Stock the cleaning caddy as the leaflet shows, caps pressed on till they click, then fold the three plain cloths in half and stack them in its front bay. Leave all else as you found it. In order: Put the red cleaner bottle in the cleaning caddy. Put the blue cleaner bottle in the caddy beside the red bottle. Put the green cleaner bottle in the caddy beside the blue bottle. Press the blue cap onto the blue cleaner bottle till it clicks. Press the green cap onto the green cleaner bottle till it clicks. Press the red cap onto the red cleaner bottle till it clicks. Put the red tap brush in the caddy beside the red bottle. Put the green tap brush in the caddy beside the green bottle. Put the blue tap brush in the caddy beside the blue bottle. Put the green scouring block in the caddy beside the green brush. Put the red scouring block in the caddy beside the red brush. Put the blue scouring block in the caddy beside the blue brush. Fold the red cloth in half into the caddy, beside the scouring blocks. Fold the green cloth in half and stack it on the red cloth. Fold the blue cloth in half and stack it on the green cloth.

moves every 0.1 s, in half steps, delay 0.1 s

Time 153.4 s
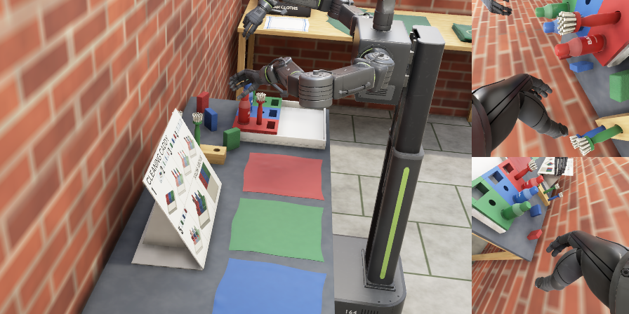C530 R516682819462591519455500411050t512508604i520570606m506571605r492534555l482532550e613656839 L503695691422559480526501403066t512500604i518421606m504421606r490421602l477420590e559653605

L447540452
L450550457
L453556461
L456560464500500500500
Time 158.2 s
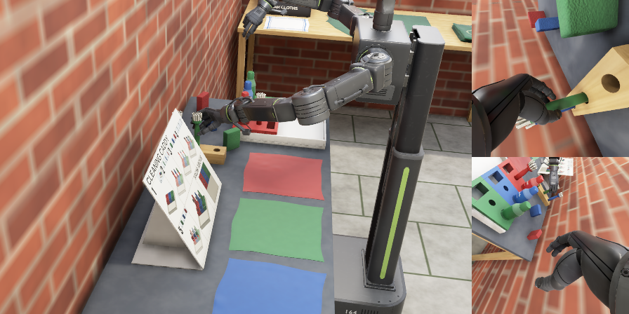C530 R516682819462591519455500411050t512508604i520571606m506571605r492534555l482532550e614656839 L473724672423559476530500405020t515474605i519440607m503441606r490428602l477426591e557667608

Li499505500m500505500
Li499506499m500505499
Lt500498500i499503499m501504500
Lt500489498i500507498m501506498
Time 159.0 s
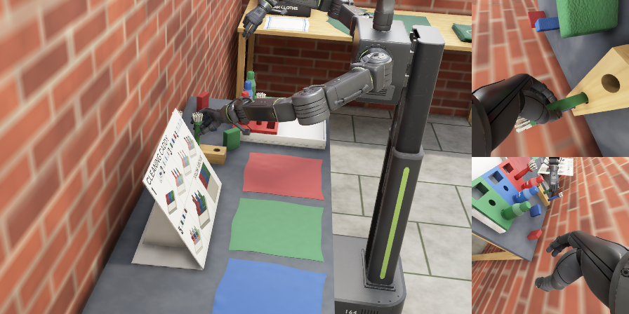C530 R516682819462591519455500411050t512508604i520571606m506571605r492534555l482532550e614656839 L473724672423559476530500405015t515474606i519447606m503448606r490428602l477426591e557667608

Li500506498
hold
hold
hold
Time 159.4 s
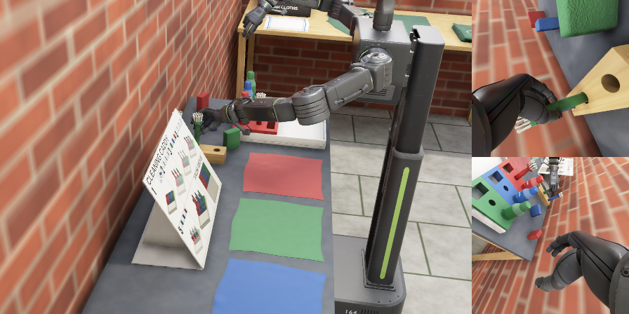C530 R516682819462591519455500411050t512508604i520571606m506571605r492534555l482532550e614656839 L473724672423559476530500405015t515475606i519447606m503448605r490428602l477426591e557667608

L502496500
L502492500
L502484498
L502478498
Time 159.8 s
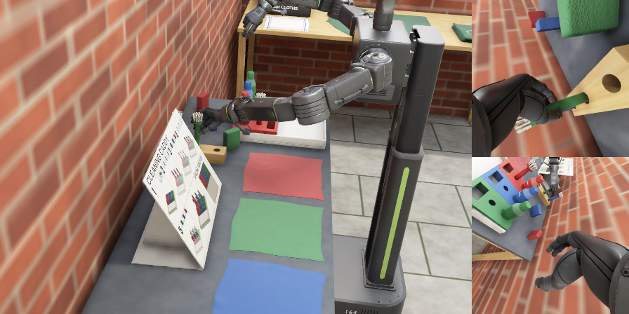C530 R516682819462591519455500411050t512508604i520571606m506571605r492534555l482532550e614656839 L473723672423559476530500405015t515475606i519447606m503448605r490428602l477426591e557667608

L500470498
L502464500
L502456500
L502448500
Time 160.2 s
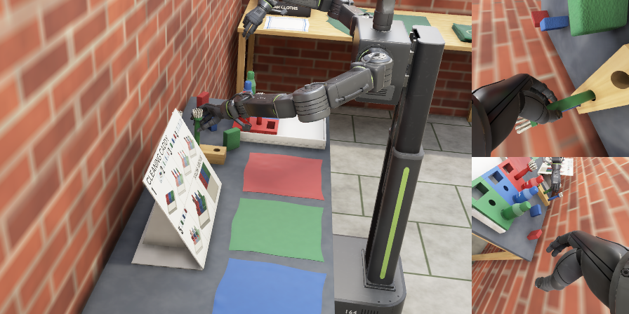C530 R516682819462591519455500411050t512508604i520570606m506571605r492534555l482532550e614656839 L473719672423559476530500405015t515475606i519447606m503448605r490428602l477426591e557664607

L502442498
L502436498
L502420500e502446498
L505404505
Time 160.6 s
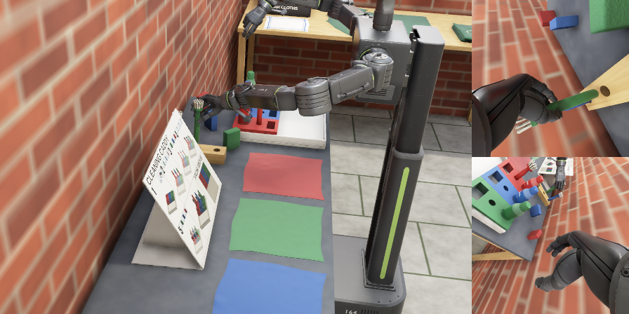C530 R516682819462591519455500411050t512508604i520570606m506571605r492534555l482532550e614656839 L473710672423559476530500405014t515475606i519447606m503448605r490428602l477426591e558659606

L515396517
L525398534
L538408553
L545420567
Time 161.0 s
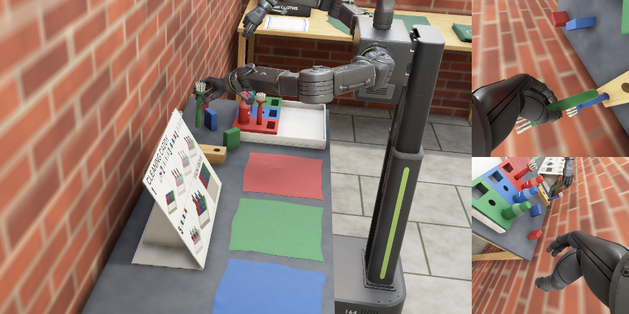C530 R516682819462591519455500411050t512508604i520570606m506571605r492534555l482532550e614655839 L475694675423559476530500405014t515475606i519447606m503448605r490428602l477426591e559650606

L552430574e484458529
L557436580
L558438582
L560440582
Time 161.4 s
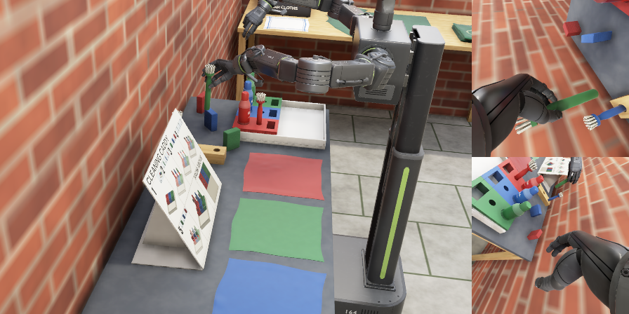C530 R516683819462591519455500411050t512508604i520570606m506571605r492534555l482532550e614656839 L482683687423559476530500405014t515475606i519447606m503448605r490428602l477426591e556644609

L560442584
L561448587
L561456589500504500500e472458564
L562464591500508500500
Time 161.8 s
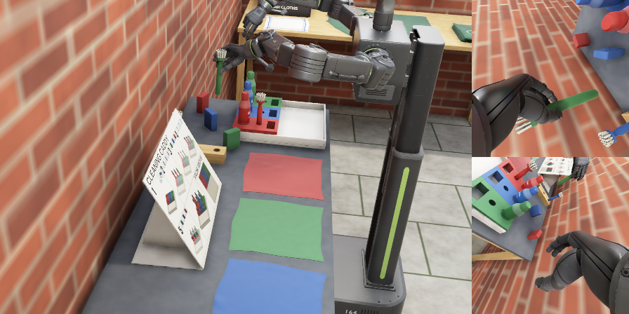C530 R516682819462591519455500411050t512508604i520571606m506571605r492534555l482532550e614656839 L491675701423559475530500405014t515475606i519447606m503448605r490428602l477426591e552638617

L564472591500514500500
L566482592500518500500
L566492592500522500500
L566496592500522498500e478486565
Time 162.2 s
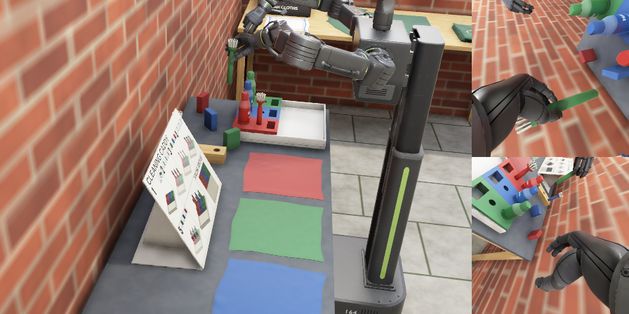C530 R516682819462591519455500411050t512508604i520570606m506571605r492534555l482532550e614656839 L501671716421558481524500403014t515475606i519447606m503448605r490428602l477426591e548632627

L566500594500522498500e479486571
L566500594500522500500e482484576
L566500594500522500500
L566502594500522500500
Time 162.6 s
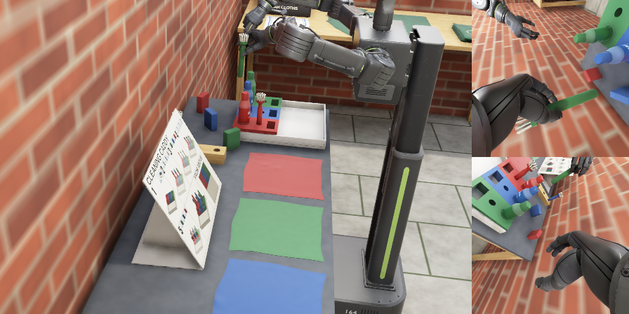C530 R516683819462591519455500411050t512508604i520570606m506571605r492534555l482532550e614656839 L511671731420559490512499401014t515475606i519447606m503448605r490428602l477426591e545630637

L566502594500522500500
L566500594500524500500
L566500592500524500500
L564502591500524498500e497496581
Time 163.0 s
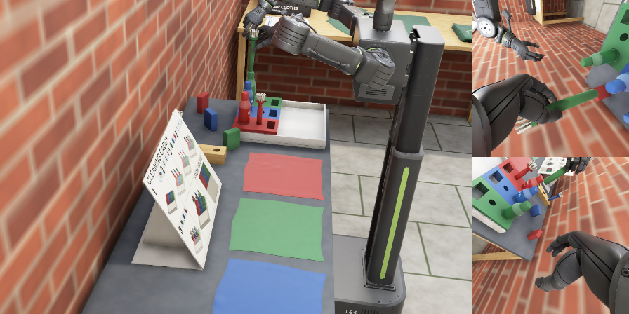C530 R516683819462591519455500411050t512508604i520570606m506571605r492534555l482532550e614656839 L520671747419559499500499400014t515475606i519447606m503448605r490428602l477426591e543629650

L564506591500524498500e501498584
L563516589500522498500
L556540575500518500500
L545566559
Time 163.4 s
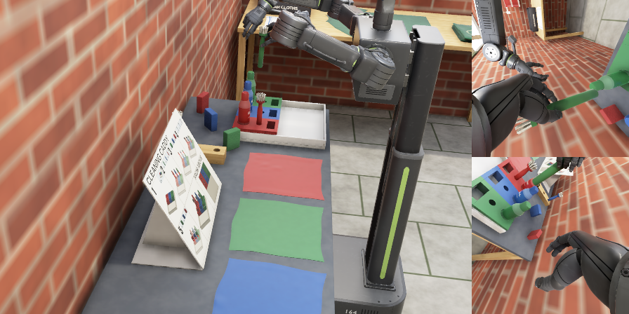C530 R516682819462591519455500411050t512508604i520571606m506571605r492534555l482532550e614656839 L530673762420560509488498401014t515475606i519447606m503448605r490428602l477426591e542628663

L531590539502508500500
L520604523502504500500
L514610511e488574536
L509612504
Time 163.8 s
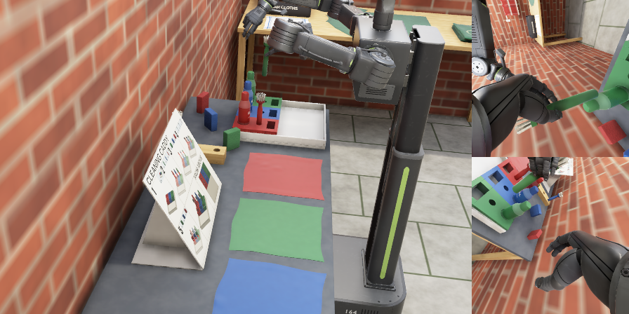C530 R516683819462591519455500411050t512508604i520571606m506571605r492534555l482532550e613656839 L534687769421560512484498401014t515475606i519447606m503448605r490428602l477426591e540637672

L508608502
L506600499
L504580499
L503560497
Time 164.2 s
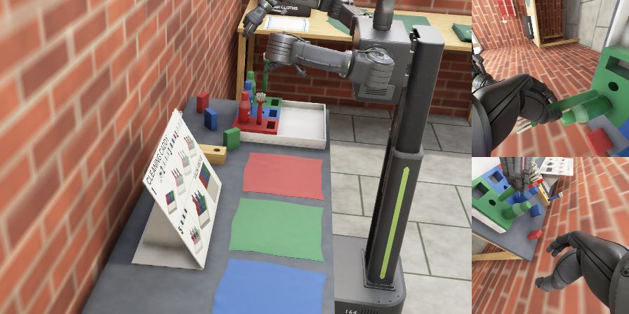C530 R516682819462591519455500411050t512508604i520570606m506571605r492534555l482532550e613656839 L535703770421559512484499401014t515475606i519447606m503448605r490428602l477426591e539648676

L503536497
hold
hold
hold
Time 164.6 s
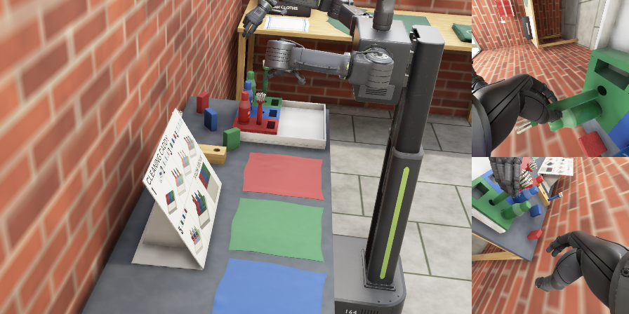C530 R516682819462591519455500411050t512508604i520570606m506571605r492534555l482532550e613656839 L535709770421559512484499401014t515475606i519447606m503448605r490428602l477426591e538654677

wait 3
L501498496
hold
hold
L503500497498500500500
L502504498497500497500
L502508498493500494500
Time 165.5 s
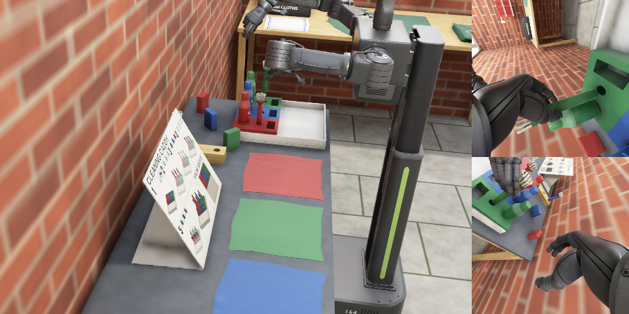C530 R516682819462591519455500411050t512508604i520571606m506571605r492534555l482532550e613656839 L535710769421560512484498401014t515475606i519447606m503448605r490428602l477426591e538655677

L502512498
L502514498e502498509
L502514498
L502514498
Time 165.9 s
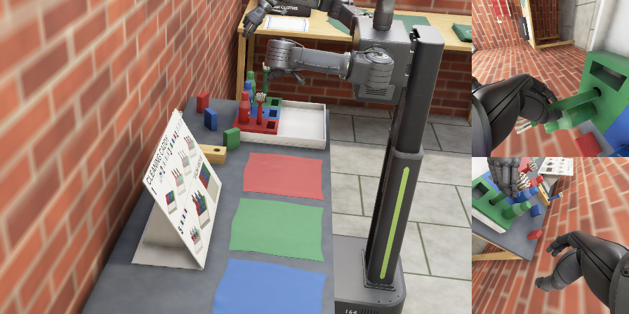C530 R516682819462591519455500411050t512508604i520570606m506571605r492534555l482532550e613656839 L535712770422562510484496401014t515475606i519447606m503448605r490428602l477426591e539654678

L502512498
L503514497
L503514497
L503514497
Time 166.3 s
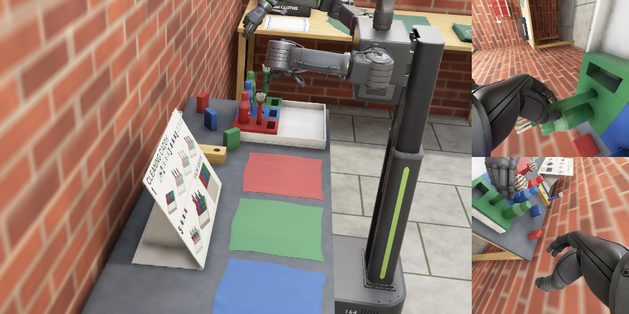C530 R516682819462591519455500411050t512508604i520570606m506571605r492534555l482532550e613656839 L535714770422562510484496401014t515475606i519447606m503448605r490428602l477426591e539655678

L502512498
L502512498
L502512498
L502514498
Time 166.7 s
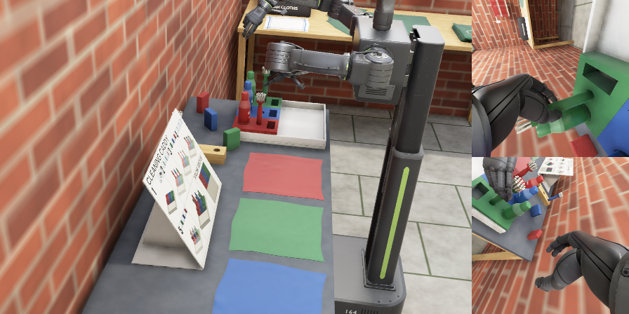C530 R516682819462591519455500411050t512508604i520570606m506571605r492534555l482532550e613656839 L535716770422562510484496401014t515475606i519447606m503448605r490428602l477426591e539657679

L503514497
L501514496
L501514496
L500514498e502520502
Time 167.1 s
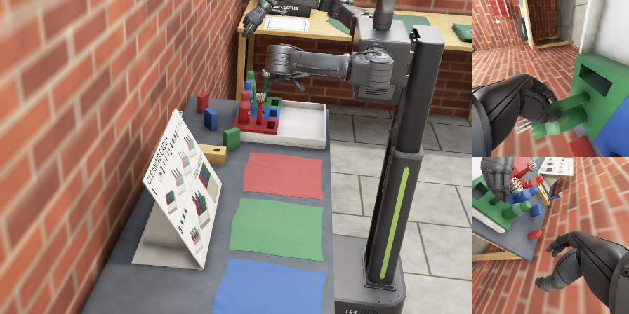C530 R516682819462591519455500411050t512508604i520570606m506571605r492534555l482532550e613656839 L535719770422562510484496401014t515475606i519447606m503448605r490428602l477426591e539659679

L502514498e501530496
L502514498e501532496
L503512497e502530498
L503512497e501522496
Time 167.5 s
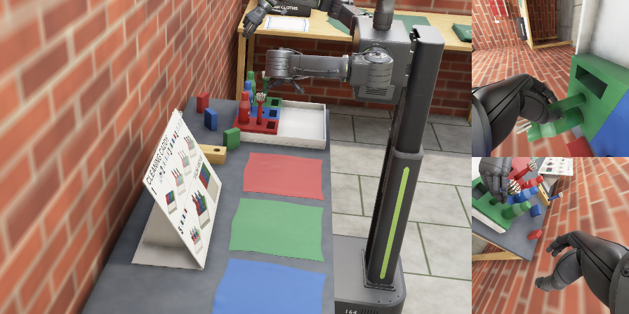C530 R516682819462591519455500411050t512508604i520571606m506571605r492534555l482532550e613656839 L535721770422562510484496401014t515475606i519447606m503448605r490428602l477426591e539663678

L501508496
hold
L500502498
L502500498
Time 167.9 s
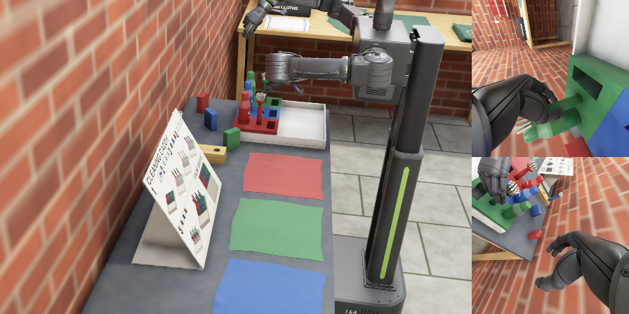C530 R516682819462591519455500411050t512508604i520570606m506571605r492534555l482532550e613656839 L535723770422562510484496401014t515475606i519448606m503448605r490428602l477426591e539665678

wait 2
Lt500490497
Lt500495499i500502499m500502499
Lt500501500i500499500m500499500
Lr500499500l500499500
Lt500502500i500498500m500498500r500498500l500498500
Lt500502500i500497500m500498500r500496500l500497500
Lt500504500i500496500m500496500r500495500l500496499
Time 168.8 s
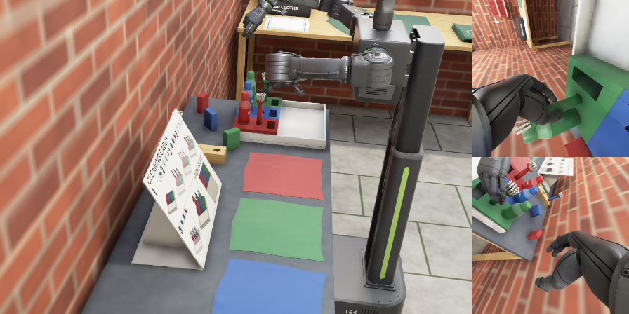C530 R516683819462591519455500411050t512508604i520570606m506571605r492534555l482532550e613656839 L535723770422562510484496401018t514477606i519446605m503446605r490426602l477424591e539666678

Lt500508499i500491500m500491500r500491500l500493497
Lt499512499i499487500m500486500r500488500l500491496
Lt499515499i499484500m500483500r500491500
Lt499516499i499483500m501483500r500494500l500494497
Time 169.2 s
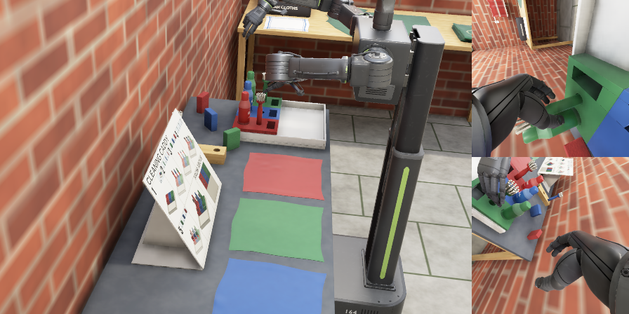C530 R516682819462591519455500411050t512508604i520570606m506571605r492534555l482532550e613656839 L535723770422562510484496401038t514486605i519435606m503436605r489415602l477417588e539666678

Li499489499r500496500
Li499494500
Lm500498500
hold
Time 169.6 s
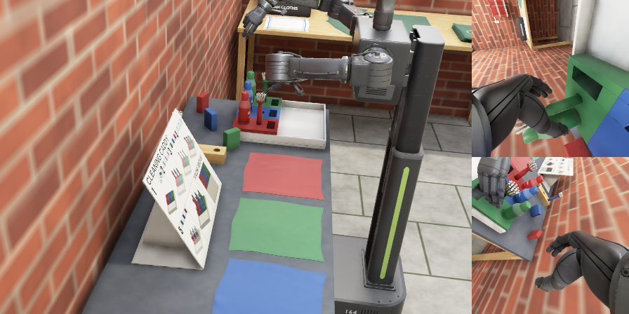C530 R516682819462591519455500411050t512508604i520570606m506571605r492534555l482532550e613656839 L535723770422562510484496401066t513500604i517421606m504422605r489410602l477412586e539666678

hold
L505482497
L509460498l500501500
L509432498r500502500l500501501
L507412497r500503500l500502501
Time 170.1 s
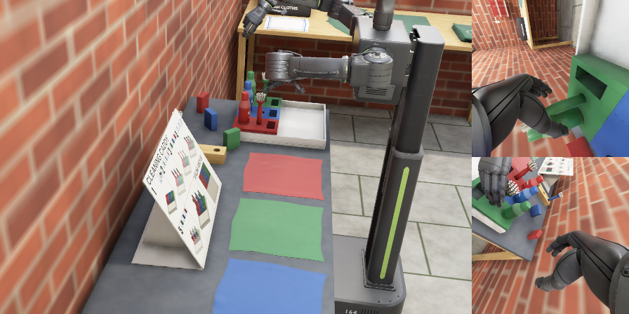C530 R516683819462591519455500411050t512508604i520571606m506571605r492534555l482532550e613656839 L536720770422562510484496401066t513500604i517421606m503421605r489410602l477413586e539664678

L503398497r500504500l500502502e499426496
L500392498r500504500l500503502
L501390496r500504500l500504502
L497390493r500505500l500504502
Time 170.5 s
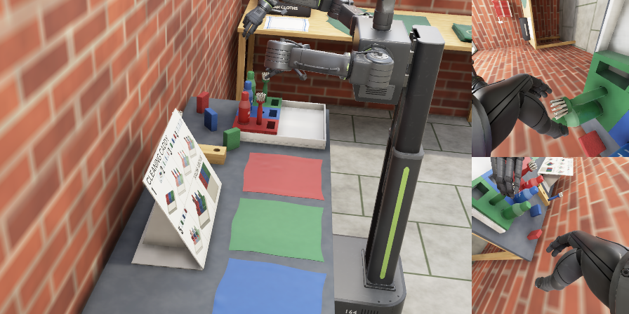C530 R516682819462591519455500411050t512508604i520570606m506571605r492534555l482532550e613656839 L536704770422562510484496401066t513500604i517421606m503421605r489415602l477416588e538654676

L487404475500496500500r500505500l500503502
L473422455500492502500r500504500
L459450432500488502500
L450472418502488502500e496480422
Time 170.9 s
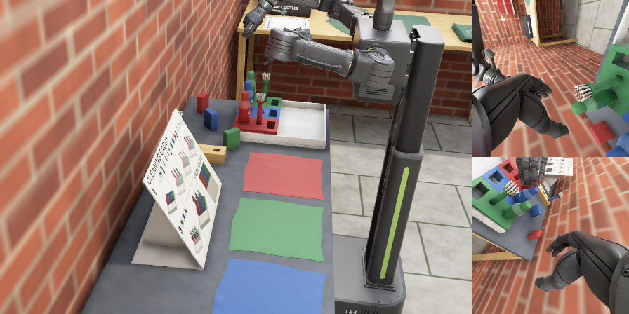C530 R516683819462591519455500411050t512508604i520571606m506571605r492534555l482532550e613656839 L534690766422562509486496401066t513500604i517421606m503421605r489420602l477421590e538644672

L443488410502486502500e496490413
L442494408502486502500e500494414
L442498408502484502500
L442498408502484500500
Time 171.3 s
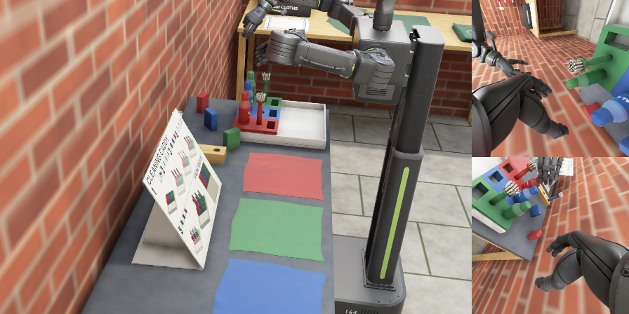C530 R516682819462591519455500411050t512508604i520570606m506571605r492534555l482532550e613656839 L525688752421561504493497400066t513500604i517421606m503421605r490420602l477421590e538642659

L442498408500484500500
L442498406500486500500
L442498406500486502500
L442498406502486502500e521502419
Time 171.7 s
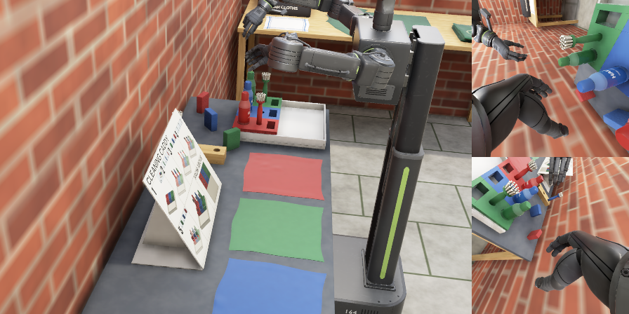C530 R516682819462591519455500411050t512508604i520570606m506571605r492534555l482532550e614656839 L515688738421561498501497400066t513500604i517421606m503421605r490420602l477421590e539642645

L442498406502484502500
L442498408502484502500
L442498408502484502500
L442498408502484502500
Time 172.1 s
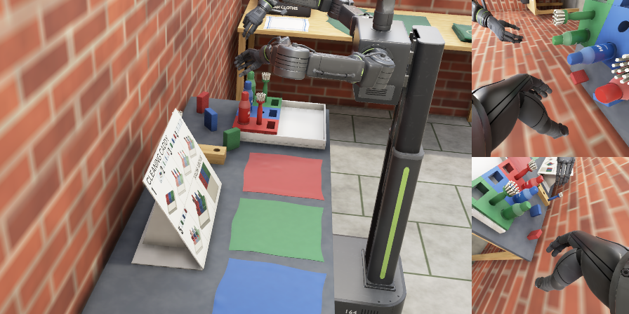C530 R516682819462591519455500411050t512508604i520570606m506571605r492534555l482532550e614656839 L506687723420560492509498400066t513500604i517421606m503421605r490420602l477421590e543643632

L442498406500484502500
L442500406500486500500e533502440
L442500406500486500500
L442502408502486502500
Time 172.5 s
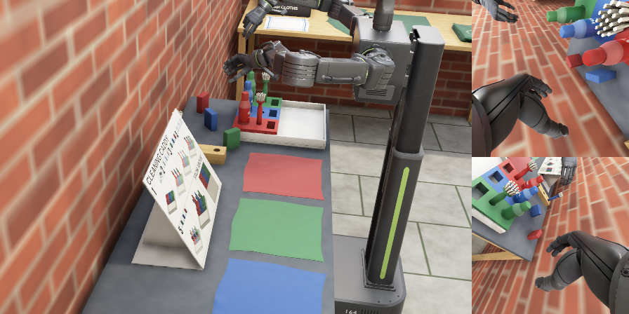C530 R516683819462591519455500411050t512508604i520570606m506571605r492534555l482532550e614656839 L497687709421559486517498401066t513500604i517421606m503421605r490420602l477421590e548644621

L439510409502484502500
L439520413502486502500
L437536421
L439550430500494502500
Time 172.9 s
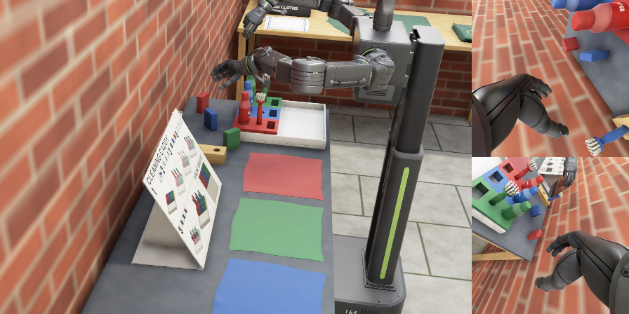C530 R516682819462591519455500411050t512508604i520570606m506571605r492534555l482532550e613656839 L487689695422559480524500403066t513500604i517421606m503421605r490420602l477421590e553646613

L441566439
L444574447500498500500e499534496
L445580452e493536505
L446580456
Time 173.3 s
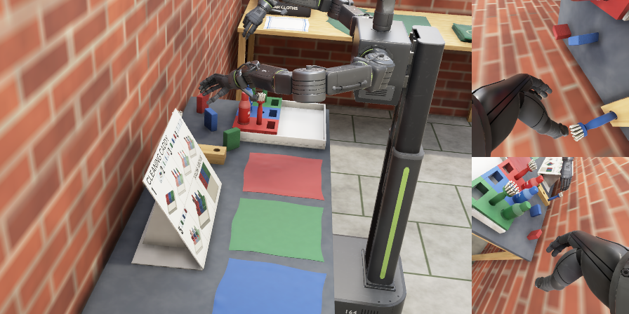C530 R516682819462591519455500411050t512508604i520570606m506571605r492534555l482532550e613656839 L477699685422559479526500403066t513500604i517421606m503421605r490420602l477421590e554652610

L450578457
L457572462
L466558468
L474544476
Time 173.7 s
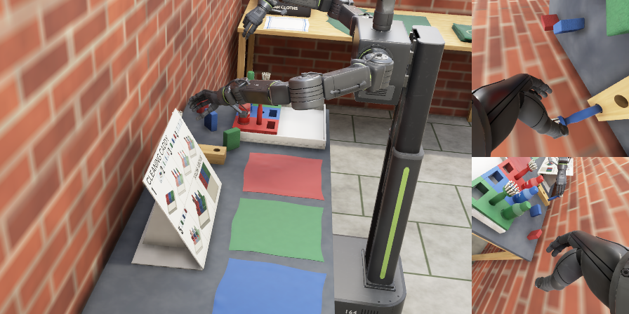C530 R516682819462591519455500411050t512508604i520570606m506571605r492534555l482532550e614656839 L469712679422559479526500403066t513500604i517421606m503421605r490420602l477421590e553658611

hold
L493512492
hold
hold
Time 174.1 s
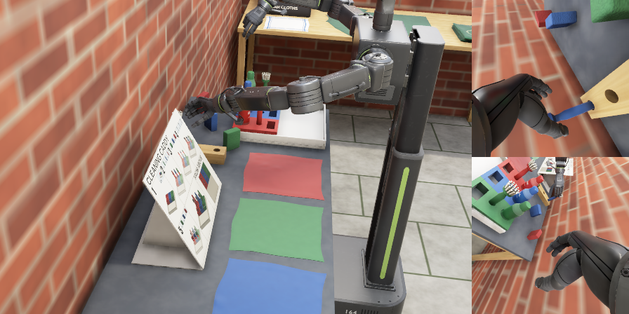C530 R516682819462591519455500411050t512508604i520571606m506571605r492534555l482532550e614656839 L467716677422559479526500403066t513500604i517421606m503421605r490420602l477421590e553661612

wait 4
L502498500
hold
hold
L498502498t500494500i500503499m500505500r500505500l500505501
L493506496
L485512495t500494500i500503500m500505500r500505500
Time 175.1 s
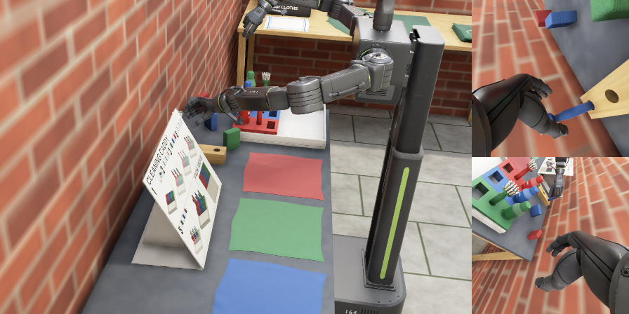C530 R516682819462591519455500411050t512508604i520570606m506571605r492534555l482532550e614656839 L466716677422559479526500403062t513498604i517423605m503424605r490423602l478425592e553661612

L477516493t500499500m500501500r500504500
L475518493t500494500i500504500m500502500
L473520492t500499500i500502500m500502500l499497499
L471518492t500497500i501500500m500501500
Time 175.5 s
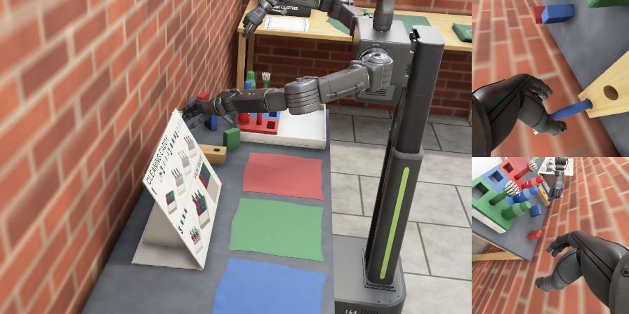C530 R516682819462591519455500411050t512508604i520570606m506571605r492534555l482532550e614656839 L462719676422559479526500403053t513492604i517426605m503427605r490427602l478429593e551662614

L473518492t500501500i500502500m500501500
L473518492i500502500l500501500
L477518493l499497499
L481514494
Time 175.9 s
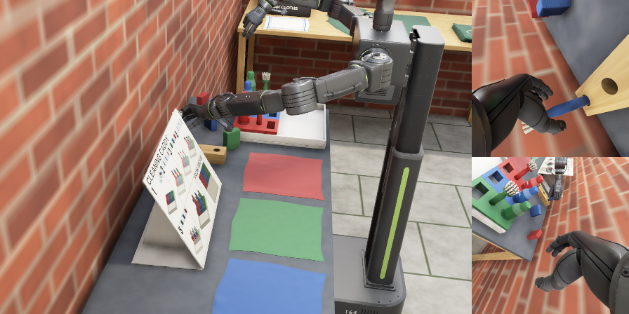C530 R516682819462591519455500411050t512508604i520571606m506571605r492534555l482532550e614656839 L458722675422559479526500403052t513492604i517428605m503428605r490428602l478431593e549664617

L487510495
hold
hold
hold
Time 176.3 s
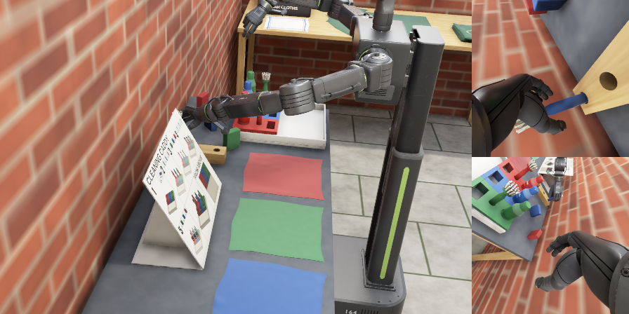C530 R516682819462591519455500411050t512508604i520570606m506571605r492534555l482532550e614656839 L455724674422559479526500403052t513492604i517428605m503428605r490428602l478429593e548665619

hold
Lt501489500i501506500m500504500
Li502503501m499503501
Lt501489500i502503501m499503501
Lt501491500i501503501m499503501
Lt501491500m500504501
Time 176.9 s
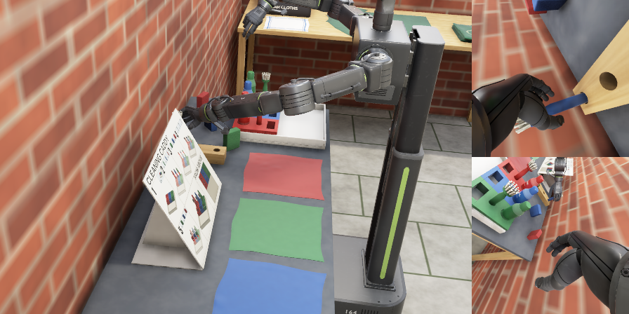C530 R516682819462591519455500411050t512508604i520571606m506571605r492534555l482532550e614656839 L455724674422559479526500403039t514483604i519431606m503431606r490428602l478429593e548666619

Li500504501m500504501
Li500504500m500504500
Li500505500m500505500
Li499506499m500505499
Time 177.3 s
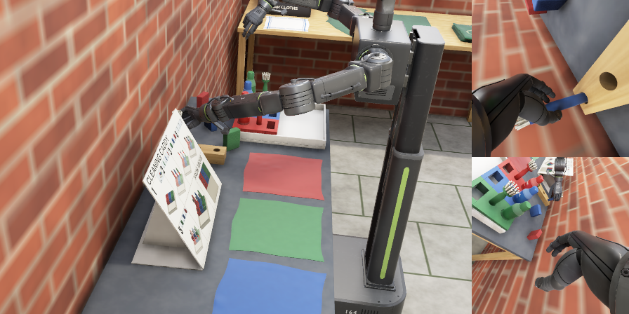C530 R516682819462591519455500411050t512508604i520570606m506571605r492534555l482532550e614656839 L455724674422559479526500403026t515474605i519436607m503435607r490428602l478429593e548666619

Lm500505499
Li499505500m500505499
Lm500505500
Li500504500m500504500
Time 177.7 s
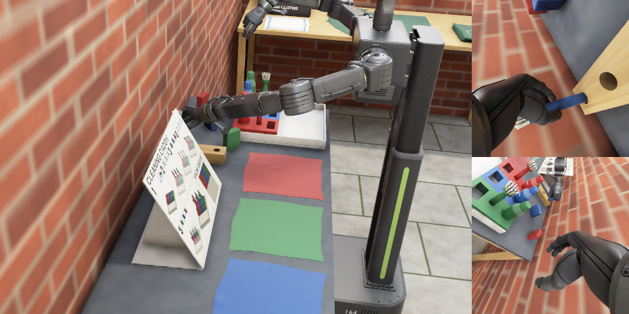C530 R516682819462591519455500411050t512508604i520571606m506571605r492534555l482532550e614656839 L455724674422559479526500403020t515474605i518442606m503441606r490428602l478429593e548666619

Li500505499m500505499
Li500506499m501505499
Lt500492499i499506498
Lt500490499i500505499m501505499
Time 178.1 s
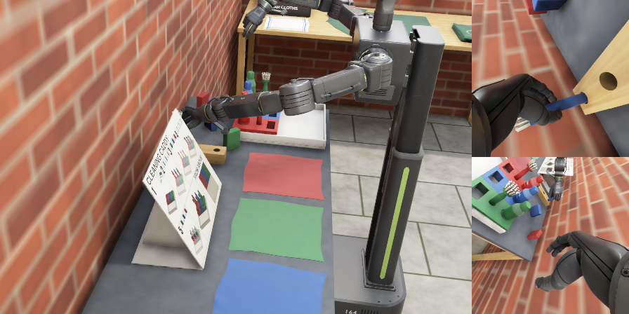C530 R516682819462591519455500411050t512508604i520571606m506571605r492534555l482532550e614656839 L455724674422559479526500403017t515475605i518446606m503446606r490428602l478428593e548666619

Li500506498m500505498
Lt500491498m500506498
hold
Li499505499
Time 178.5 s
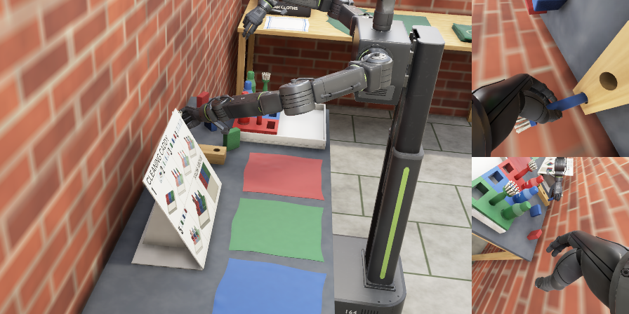C530 R516682819462591519455500411050t512508604i520571606m506571605r492534555l482532550e614656839 L455724674422559479526500403015t515475606i519447606m503447606r490428602l478428592e548666619

Lt500490497
hold
hold
hold
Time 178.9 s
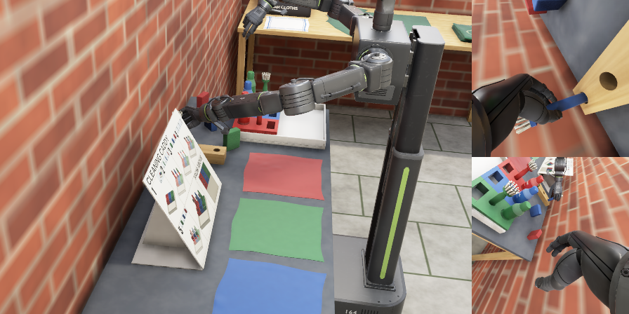C530 R516682819462591519455500411050t512508604i520571606m506571605r492534555l482532550e614656839 L455724674422559479526500403015t515475606i518447606m503448606r490428602l477427592e548666619

L502494498
L502490498
L502484498
L502478498
